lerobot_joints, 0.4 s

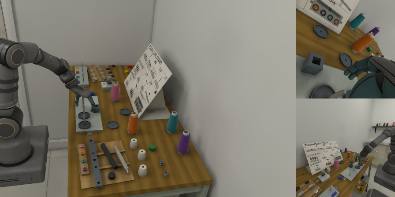R joints -3 4 52 124 -48 61 114, 347 208 70, 1 1 -100, 84 -54 1, 71, tips 13 -2 104, 17 81 106, 4 82 105. Torso joints 383. Base. Camera 314 -892 780, 26 82 -51, 97 -24 10
{"j1.pos": -2.5, "j2.pos": 3.8, "j3.pos": 51.6, "j4.pos": 123.9, "j5.pos": -47.6, "j6.pos": 60.7, "j7.pos": 113.7, "grip.pos": 88, "thumb_x.pos": 12.6, "thumb_y.pos": -2.1, "thumb_z.pos": 104.5, "index_x.pos": 17.4, "index_y.pos": 80.8, "index_z.pos": 105.5, "middle_x.pos": 3.7, "middle_y.pos": 81.6, "middle_z.pos": 105.1, "t1.pos": 382.6, "forward.pos": 0.0, "left.pos": 0.0, "turn_left.pos": 0.0}

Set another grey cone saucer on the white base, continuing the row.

{"j1.pos": 4.8, "j2.pos": 2.1, "j3.pos": 44.5, "j4.pos": 115.8, "j5.pos": -44.4, "j6.pos": 57.6, "j7.pos": 93.7, "grip.pos": 88, "thumb_x.pos": 12.7, "thumb_y.pos": -2.2, "thumb_z.pos": 104.5, "index_x.pos": 17.2, "index_y.pos": 80.7, "index_z.pos": 105.5, "middle_x.pos": 3.7, "middle_y.pos": 81.1, "middle_z.pos": 105.2, "t1.pos": 382.5, "forward.pos": 0.1, "left.pos": 0.0, "turn_left.pos": 0.0}
